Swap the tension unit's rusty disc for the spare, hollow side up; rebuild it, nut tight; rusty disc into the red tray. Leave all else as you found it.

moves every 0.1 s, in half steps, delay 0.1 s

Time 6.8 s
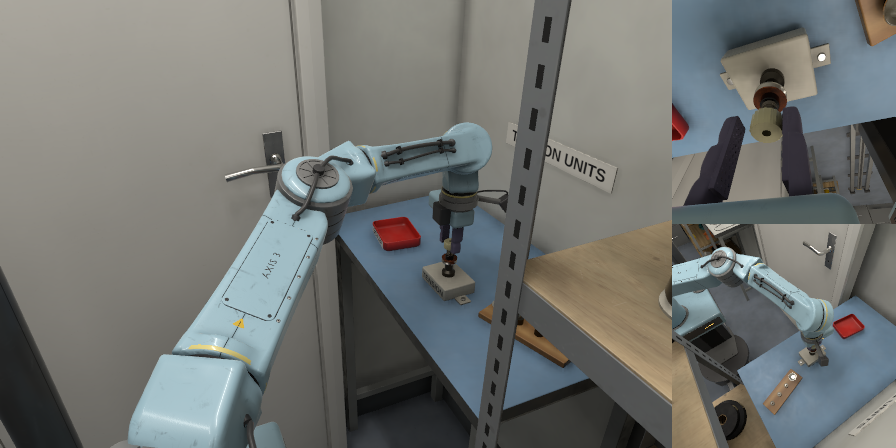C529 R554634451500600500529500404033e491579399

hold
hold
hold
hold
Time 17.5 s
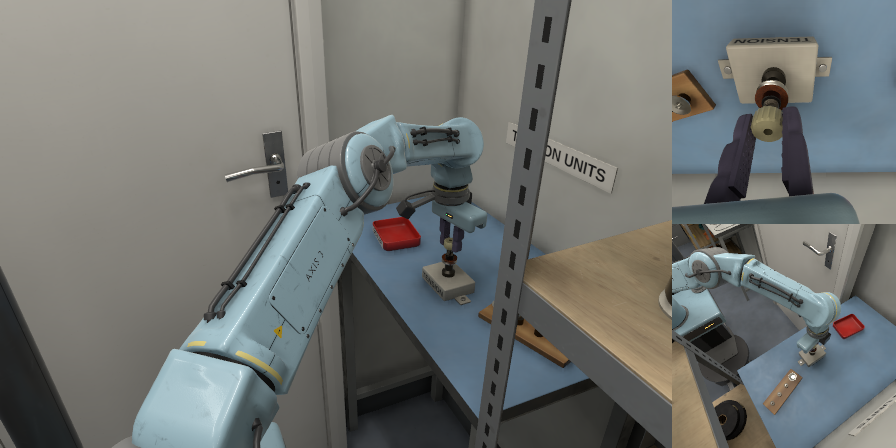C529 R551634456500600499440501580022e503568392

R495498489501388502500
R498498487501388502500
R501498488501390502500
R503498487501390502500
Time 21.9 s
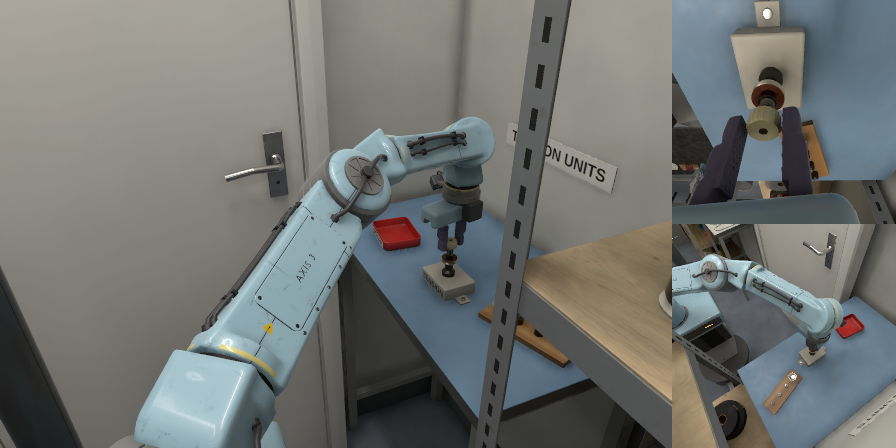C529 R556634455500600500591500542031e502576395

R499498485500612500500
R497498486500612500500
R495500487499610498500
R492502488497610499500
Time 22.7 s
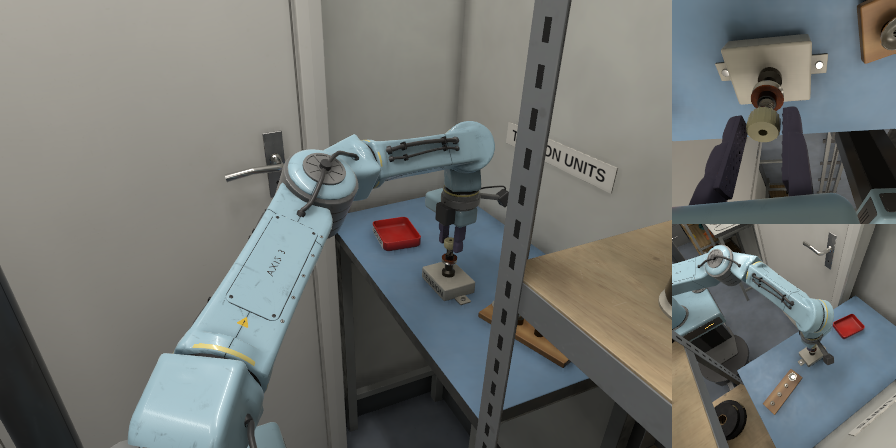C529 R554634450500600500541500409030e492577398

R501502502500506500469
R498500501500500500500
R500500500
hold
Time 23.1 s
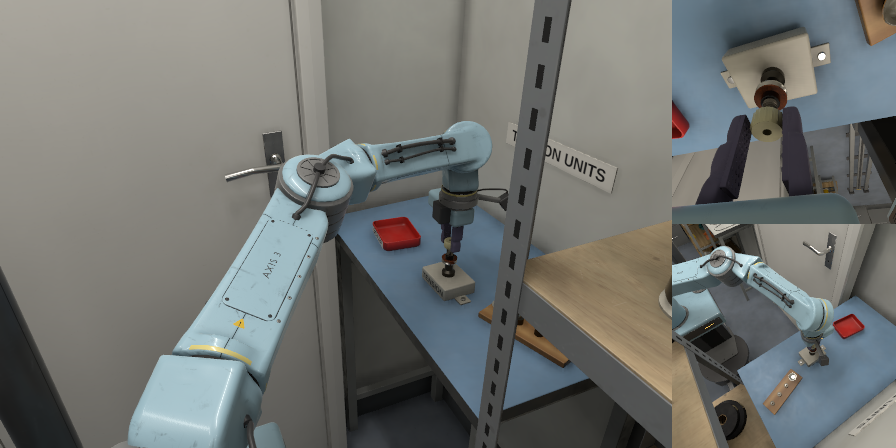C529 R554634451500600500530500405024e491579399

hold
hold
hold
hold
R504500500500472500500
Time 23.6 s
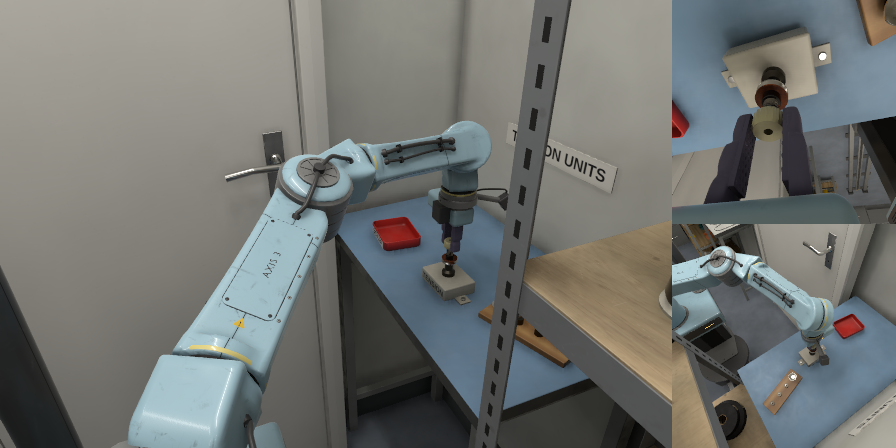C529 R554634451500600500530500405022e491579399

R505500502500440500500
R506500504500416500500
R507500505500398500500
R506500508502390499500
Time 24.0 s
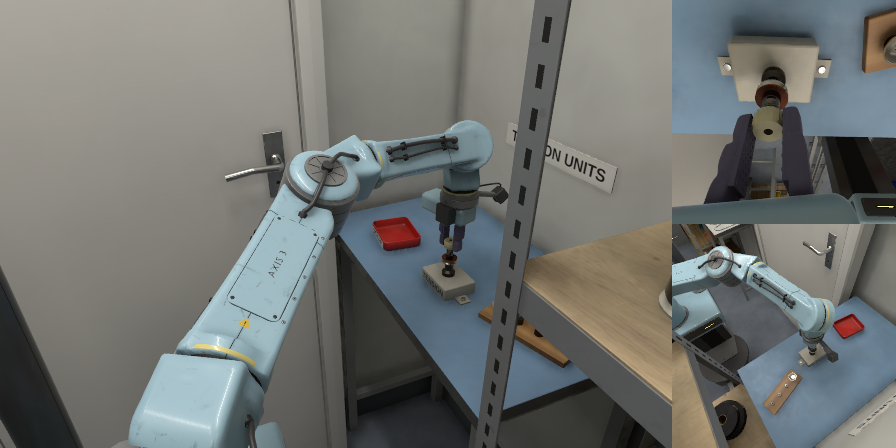C529 R555634452500600500564500423022e494577398

R505500509503390501500
R503500510501388502500
R501500511501388502500
R498500510501388502500e515502495
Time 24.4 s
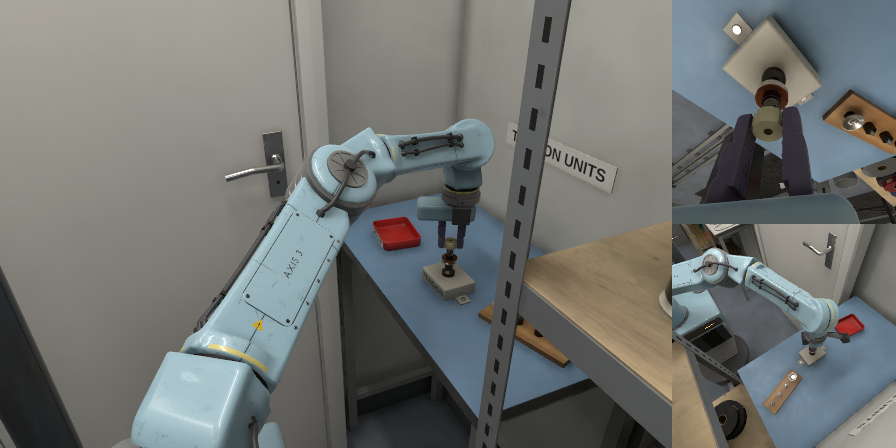C529 R556634454500600500600500496022e499574396

R496500509501390502500
R493500508501388502500
R492500506501390502500
R491500505500390500500
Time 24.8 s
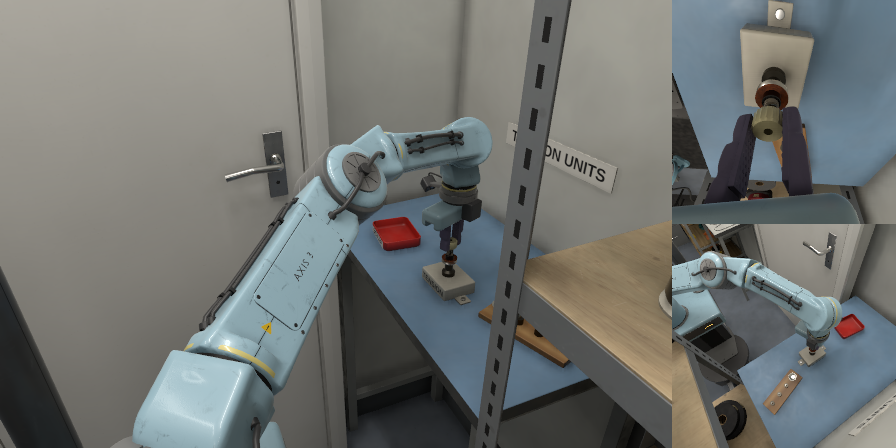C529 R555634456500600500570500572022e501574395

R492500502500394500500
R491500500500394500500
R490500498500396500500
R491500496501396502500
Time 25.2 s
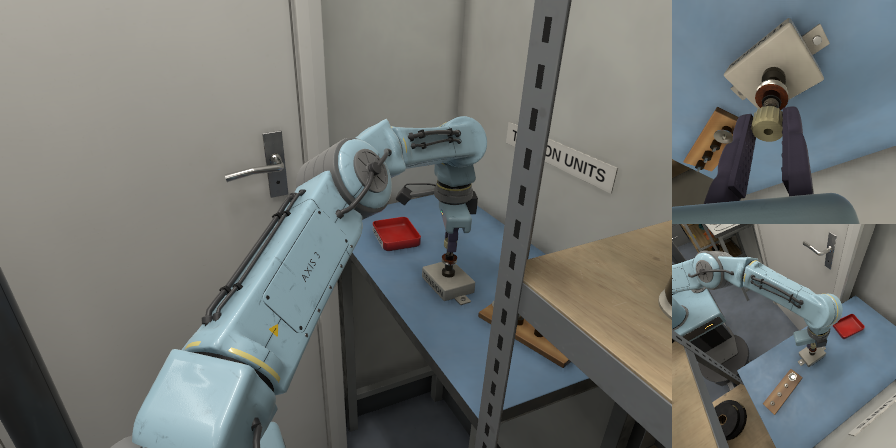C529 R553634457500600500494500600022e503571393

R493500495501392502500
R494500492500388500500
R495500491502388499500e502474490
R497500490503390501500e504476489
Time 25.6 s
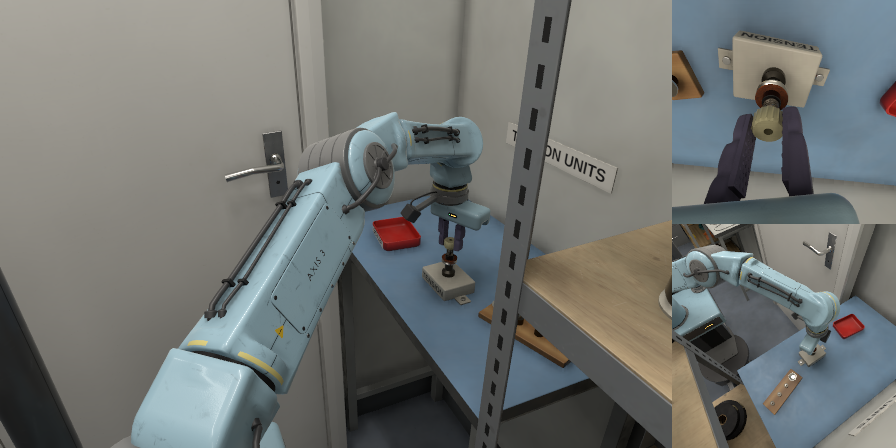C529 R551634456500600499423500564022e504566391

R499498489501390502500
R501498488501390502500
R504498489503388501500
R506498490503390501500
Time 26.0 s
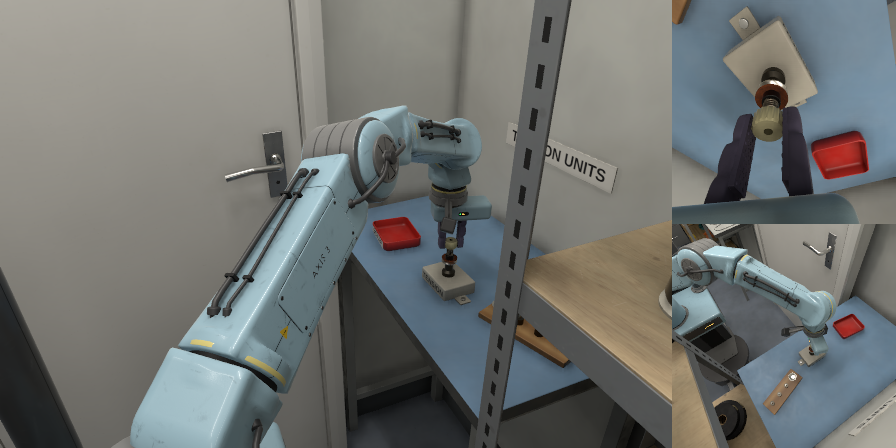C529 R550634453500600499401500486022e505561389

R507498492501394502500
R508498494501396502500
R509498495501396502500
R510498497501396502500
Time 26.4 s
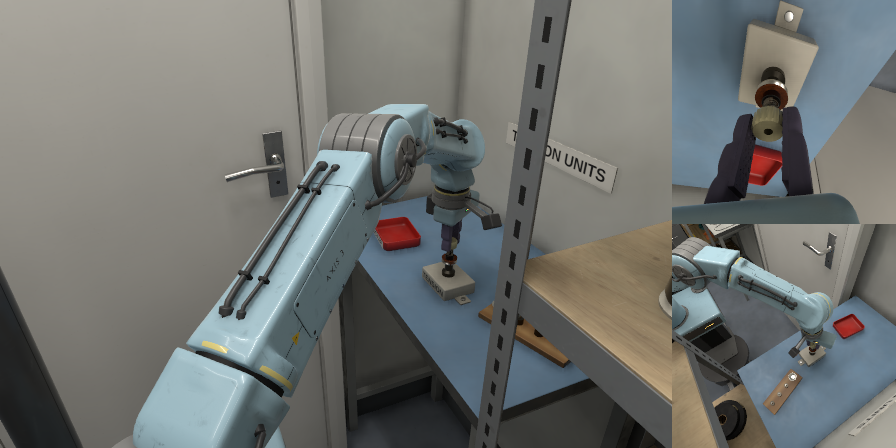C529 R551634451500600500443500418022e511559385

R511498499501396502500
R511498499501406502500
R510498502501422502500
R507498501501444502500
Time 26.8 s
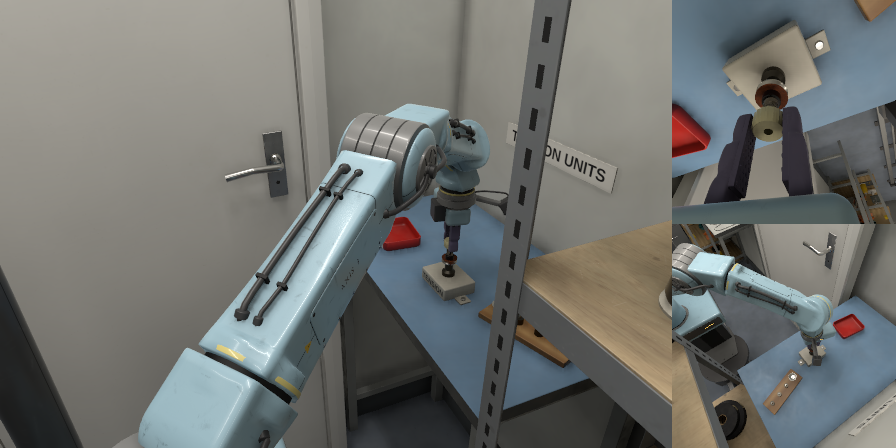C529 R553634451500600500516500401022e516560382

R503498501500476500500
R502498499500494500500
hold
hold
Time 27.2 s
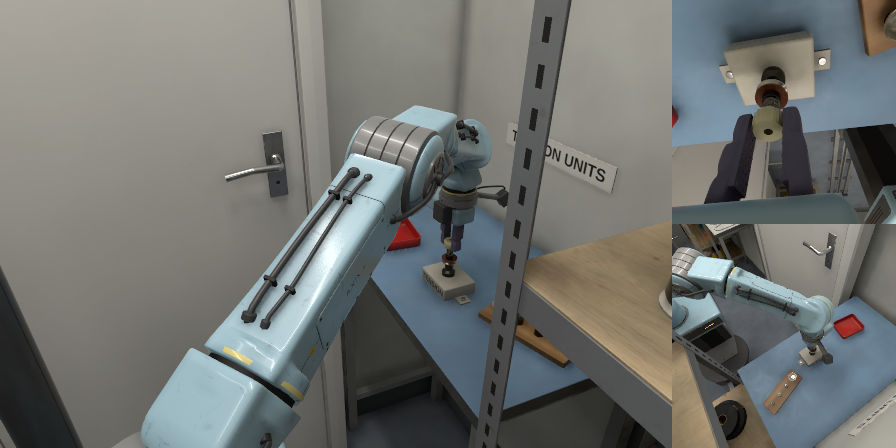C529 R554634451500600500541500409022e517561382

R502498499500502500510
R503498496500506500508
R499498494500528500500e489490501
R493500495500556500500
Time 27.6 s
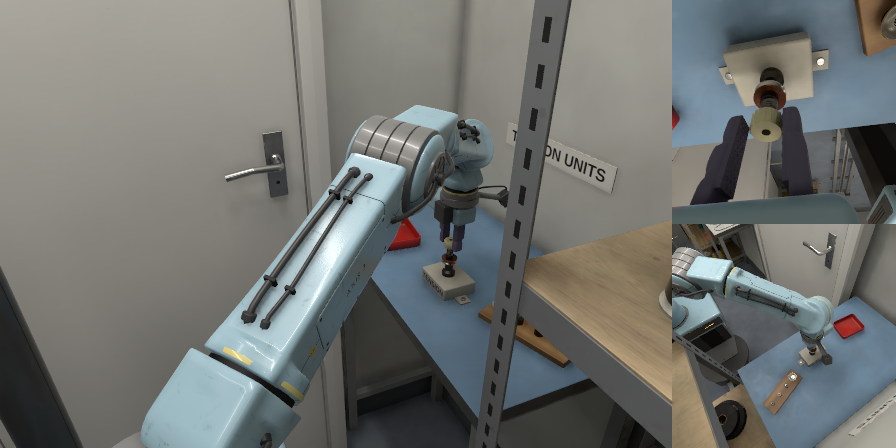C529 R555633450500600500537500407031e517560382

R488500499500580500500
R488500499500598500500
R487500502500604500500
R487500505498606501500
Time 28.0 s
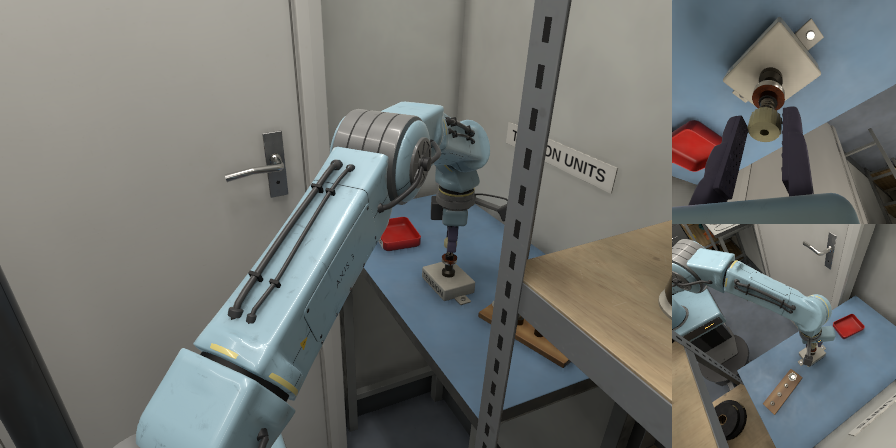C529 R552633450500600500474500403031e513558383

R488502508498606501500
R489502510499608498500
R493500513499612498500e469512522
R496500513498608501500
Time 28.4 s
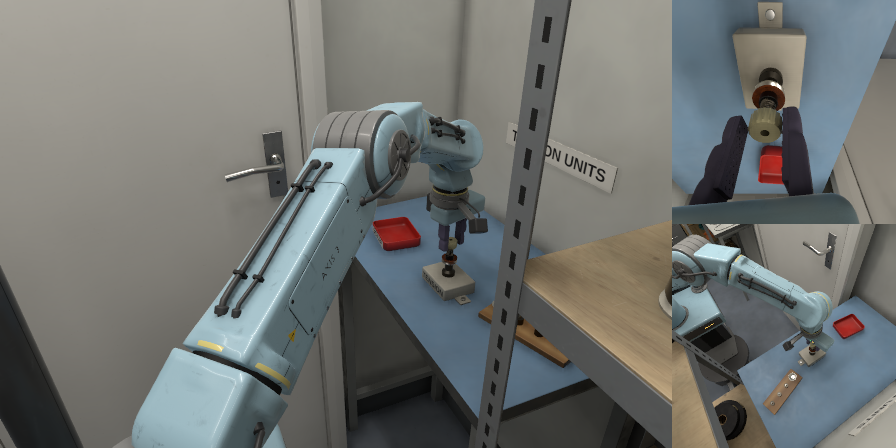C529 R550633452500600500412500453031e508558386

R496502515498608501500
R500500513500612500500
R504500512499610498500
R506500513498610501500
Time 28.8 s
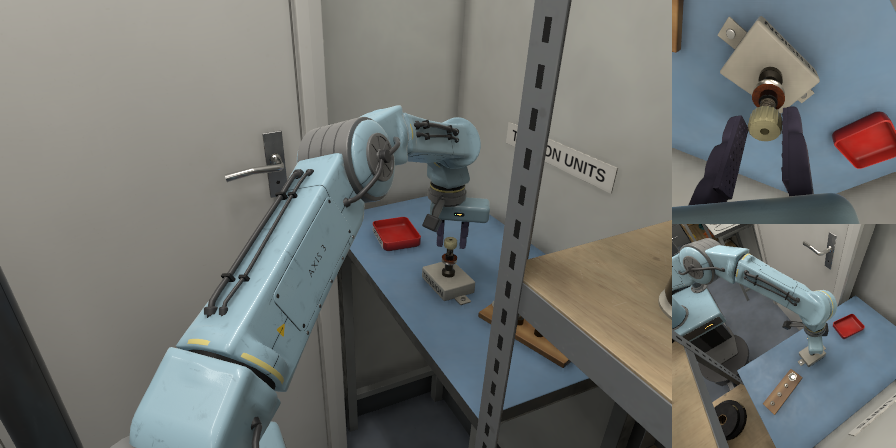C529 R550633455500600501406500534031e504563390

R509500513498612501500
R511502508500612500500
R512502505500606500500
R513500504500606500500
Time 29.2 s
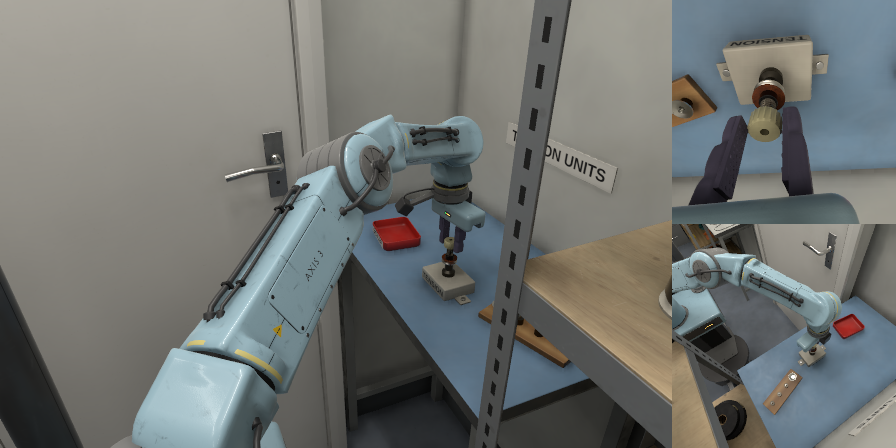C529 R552634457500600500462500593031e503569393

R513500500498604501500
R514500497498604501500
R513500495500606500500e496518506
R512502492500612500500
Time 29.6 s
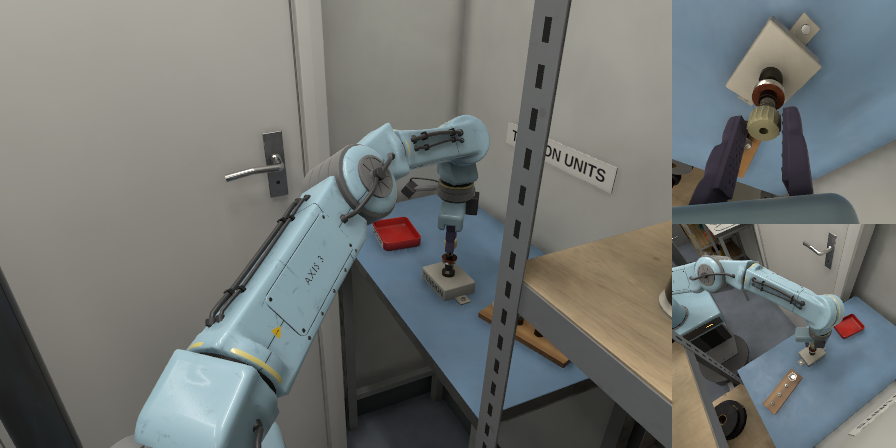C529 R555633457500600500539500592031e504574393

R509500491500612500500
R510500488498610501500
R506500486498610501500
R502500486499610498500
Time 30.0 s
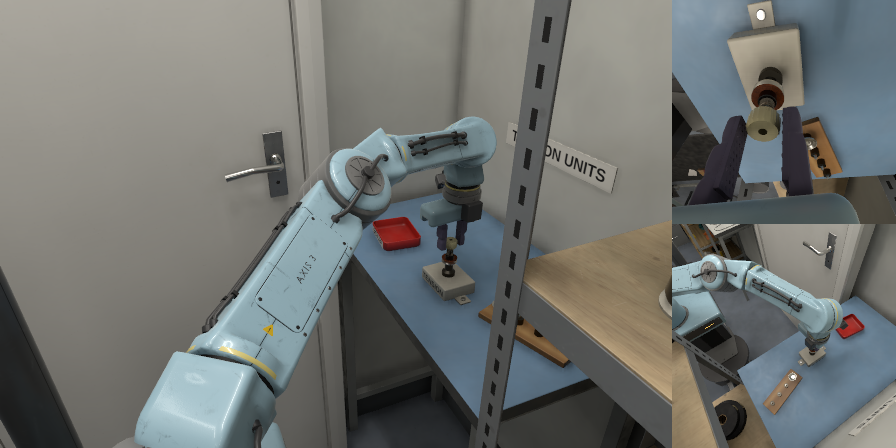C529 R557634455500600500595500531031e502576395

R500500487499608498500
R495500487500610500500
R495500487500612500500e468506512
R492498488500610500500e469512514
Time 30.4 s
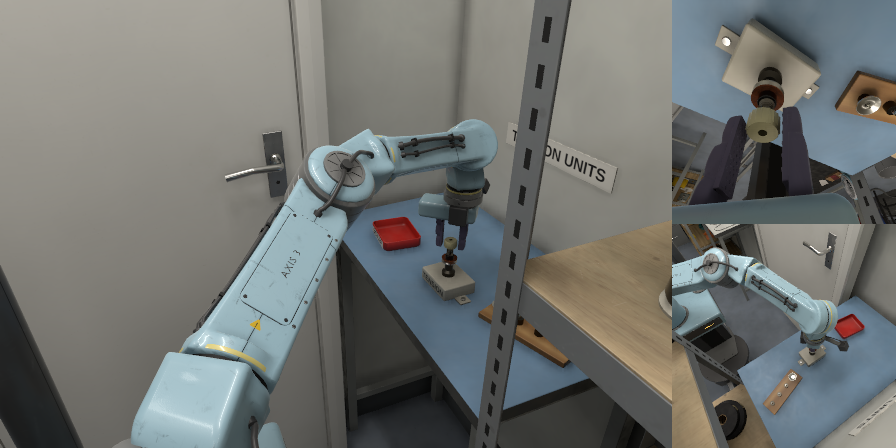C529 R556633452500600500587500451031e497575396

R492502493500600500500
R491502496500580500500
R491500500500552500500
R496500502500520500469
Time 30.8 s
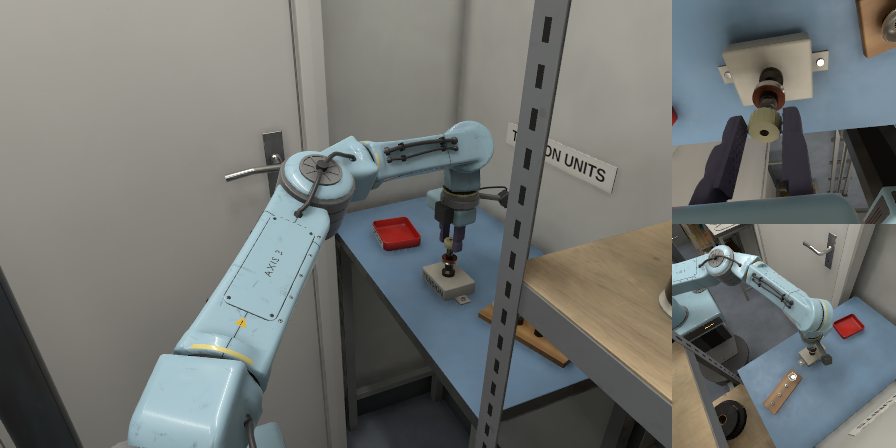C529 R554633451500600500537500407031e492577399

R499500503500504500500
hold
hold
hold
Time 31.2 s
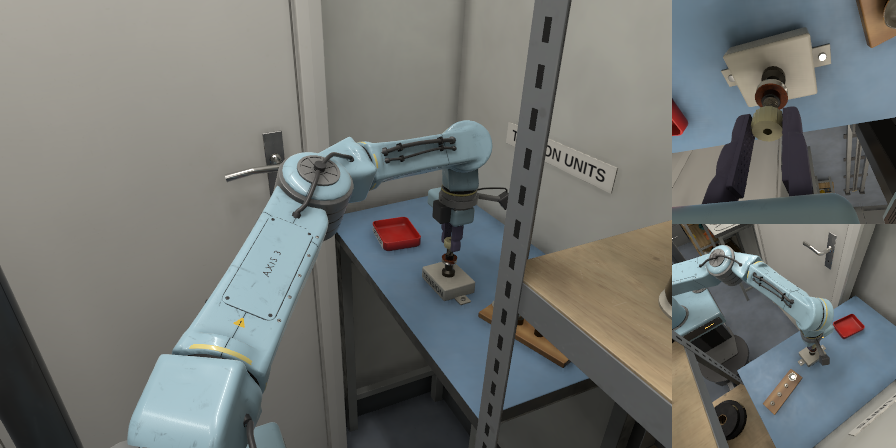C529 R554633451500600501532501405023e491578399

hold
hold
hold
R503500501500472500500
R505500502500440500500
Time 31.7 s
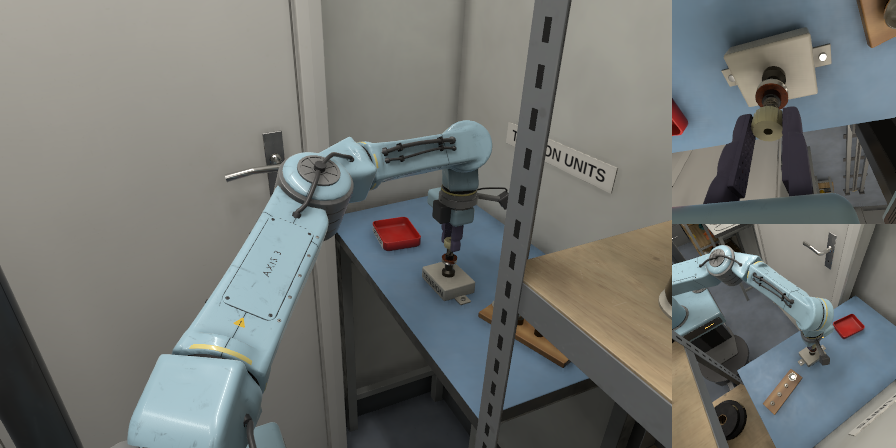C529 R554633451500600501532501405023e491578399

R506500504500414500500
R507498505500398500500
R506498508500390500500
R505498509500390500500
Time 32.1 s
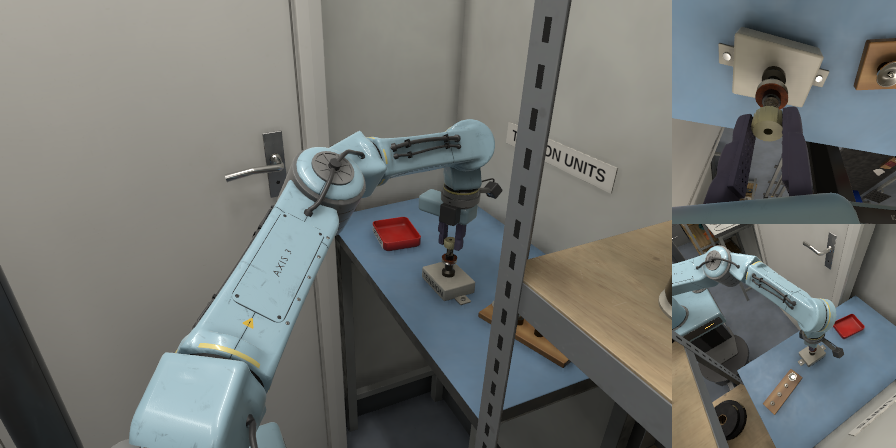C529 R555633452500600500580500440023e495575397

R503496510502388499500
R500496509502390499500e516494496
R498496510500390500500e515500495
R496494509500390500500e514496493
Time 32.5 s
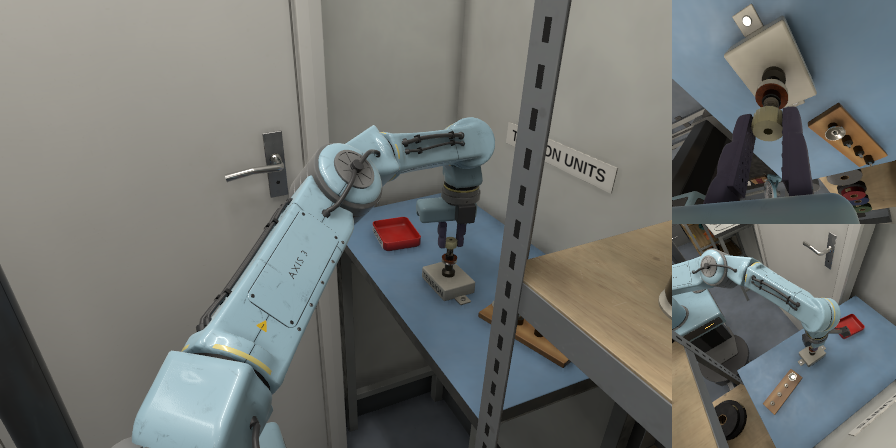C529 R556633454500600500598500520023e500574395

R495494507501390502500e510494493
R492494506501390502500e508492494
R491494505501394502500
R490494503501394502500
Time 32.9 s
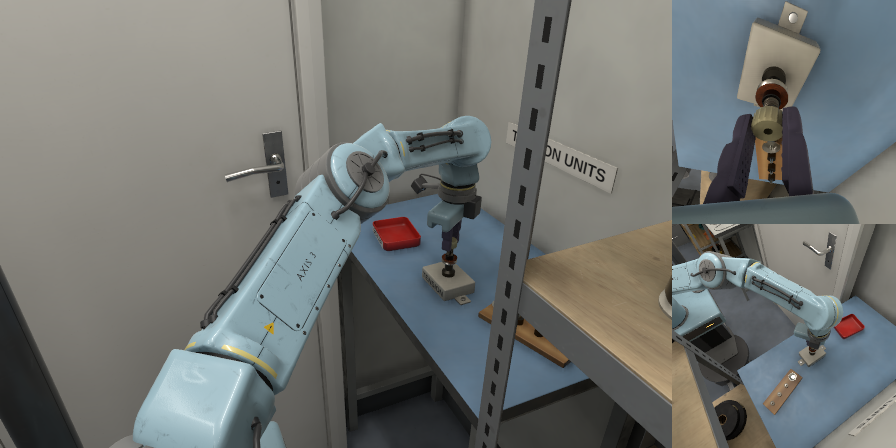C529 R554633456500600500551500586023e502573394

R491494500502394499500
R490494498502394499500
R491494496500392500500
R493494495500390500500
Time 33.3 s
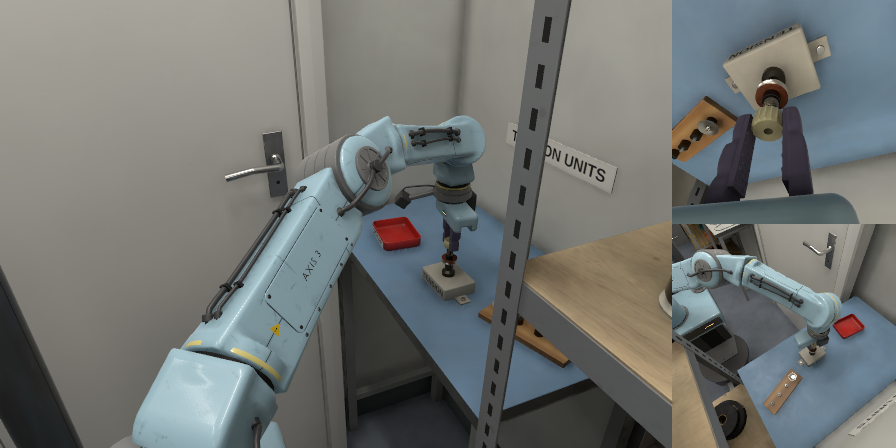C529 R552633457500600500474500596023e503569393

R494494492500390500500
R495494491501388502500
R497494490503388501500
R499494489502390499500e507476487
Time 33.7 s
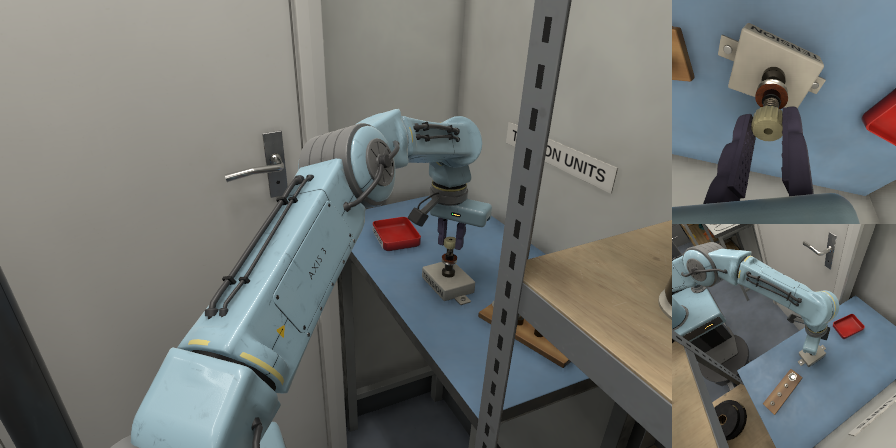C529 R550633455500600499411500545023e504564390

R502494490502390499500e509480487
R504494489503390501500e516480483
R506494490503390501500e519482484
R507494492503392501500
